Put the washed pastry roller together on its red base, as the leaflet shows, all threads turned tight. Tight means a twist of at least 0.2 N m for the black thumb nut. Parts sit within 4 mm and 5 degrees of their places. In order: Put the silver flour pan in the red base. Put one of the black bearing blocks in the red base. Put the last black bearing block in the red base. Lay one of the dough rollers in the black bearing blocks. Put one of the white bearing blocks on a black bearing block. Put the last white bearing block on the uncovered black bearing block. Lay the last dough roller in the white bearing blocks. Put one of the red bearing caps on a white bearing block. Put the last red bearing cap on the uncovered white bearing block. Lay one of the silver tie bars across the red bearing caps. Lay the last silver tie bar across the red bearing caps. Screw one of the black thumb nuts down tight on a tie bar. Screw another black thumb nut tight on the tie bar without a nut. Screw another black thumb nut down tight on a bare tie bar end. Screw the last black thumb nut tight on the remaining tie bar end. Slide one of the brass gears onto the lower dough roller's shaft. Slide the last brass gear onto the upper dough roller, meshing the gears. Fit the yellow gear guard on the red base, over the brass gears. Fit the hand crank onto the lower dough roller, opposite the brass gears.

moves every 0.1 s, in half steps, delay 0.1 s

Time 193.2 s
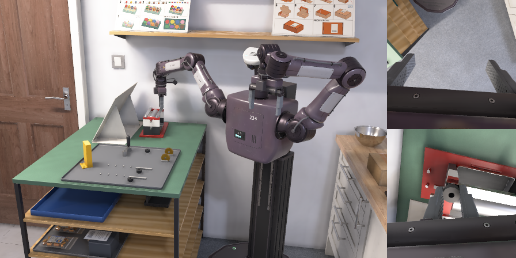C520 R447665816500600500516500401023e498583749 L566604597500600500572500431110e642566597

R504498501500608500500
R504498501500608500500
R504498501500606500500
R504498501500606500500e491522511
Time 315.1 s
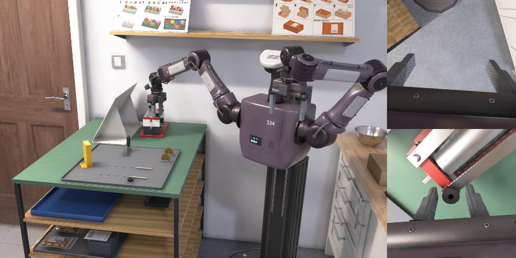C520 R445665774500600500555500584042e504575715 L584604582500600500574500433110e659566585

R503498501498400501500
R503498501498400501500
R504498501500400500500
R504498499500398500500
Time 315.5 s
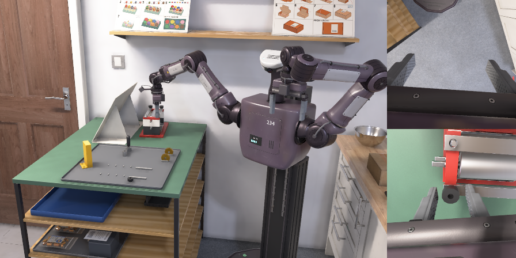C520 R445665774500600500479500598042e500576713 L584604582500600500574500433110e659566585

R502498499498400501500
R502498499498406501500
R503498501500442500500
R503498501500482500500
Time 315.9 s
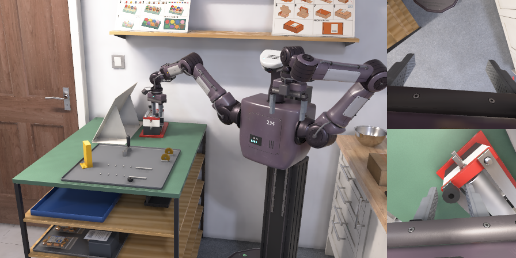C520 R445665774500600500420500560042e495579711 L584604582500600500574500433110e659566585

hold
R504498499500502500460
R504498499500502500460
R503498501500500500460
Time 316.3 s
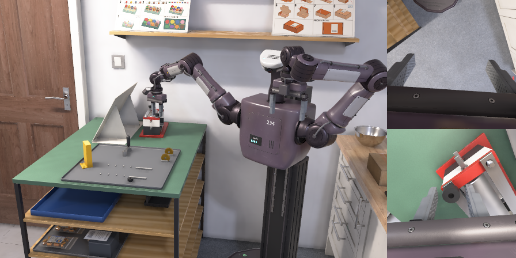C520 R445665774500600500418500558042e495580711 L584604582500600500574500433110e659566585

hold
R504500501500500500468
hold
R502500499501508502500
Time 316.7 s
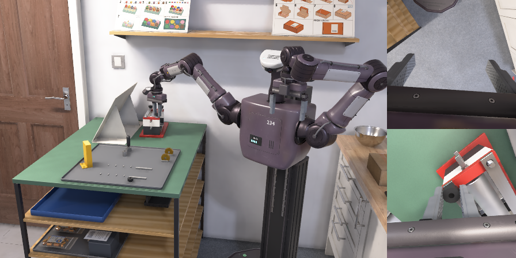C520 R445665774501600500418501557024e495580711 L584604582500600500574500433110e659566585

R503500501501544502500
R503500501500582500500
R503500501500600500500
R503500501501602502500
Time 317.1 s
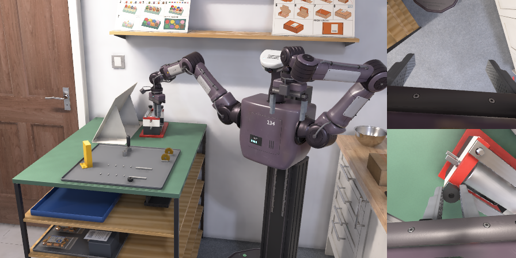C520 R445665774501600500450501586024e497578712 L584604582500600500574500433110e659566585

R503500501501600502500
R501500502502600499500
R501500502502602499500
R501500502503602501500
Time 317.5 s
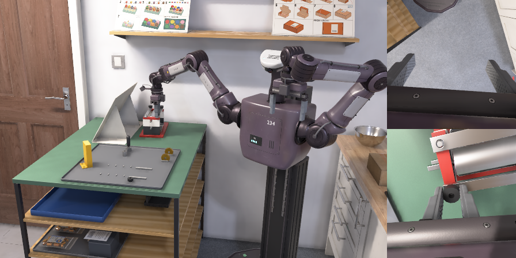C520 R445665773501600499526501597024e502576714 L584604582500600500574500433110e659566585

R501500502503600501500
R503500501502600499500
R503500501502602499500
R503500501502602499500e507500508
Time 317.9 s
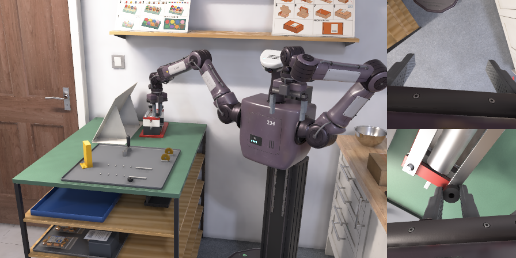C520 R445665773500600499586500550024e506575717 L584604582500600500574500433110e659566585

R503500503502600499500
R503500503502600499500
R503500503502602499500
R503500503500602500500
